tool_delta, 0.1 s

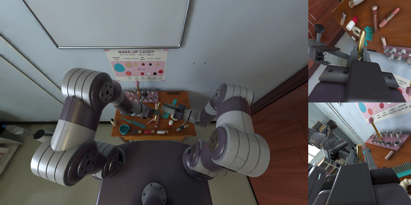R 63 590 349, -89 12 44, 45 48 76, 29. L 15 626 331, 65 71 27, -66 36 65, 16. Base. Head 0 57. Camera 1549, 0 84 54, 100 0 0

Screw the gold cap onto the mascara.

R509515515498493463501 L482532499495510534485 B500500500 E501500
